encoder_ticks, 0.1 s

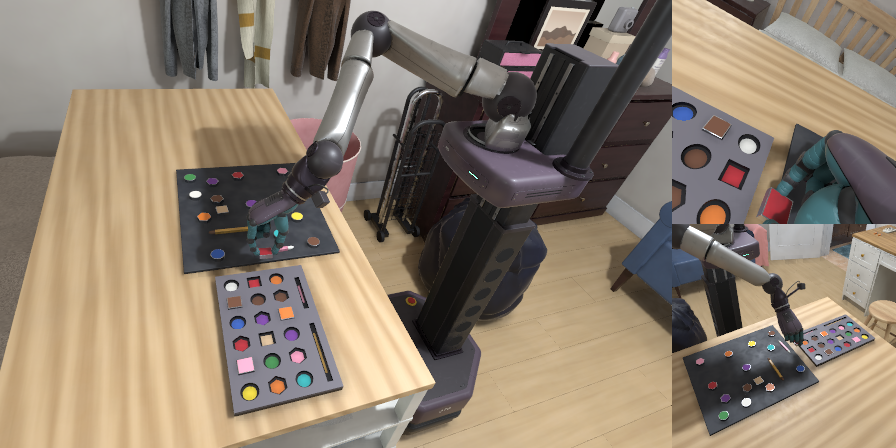R joints 38 79 61 97 52 -41 -86, 636 74 959, 5 16 -99, 99 -10 3, 13, tips 15 27 124, 15 65 126, 7 45 65, -10 42 58, -22 41 52. Torso joints 851. Base. Camera 787 699 1591, -34 -69 -64, -93 33 14
2476,2951,2743,3151,2640,1577,1064,13,15,27,124,15,65,126,7,45,65,-10,42,58,-22,41,52,851,0,0,2048

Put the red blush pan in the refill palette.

2411,2985,2743,3069,2648,1614,1038,0,16,36,122,16,57,124,7,45,65,-11,42,58,-21,41,52,851,0,0,2048
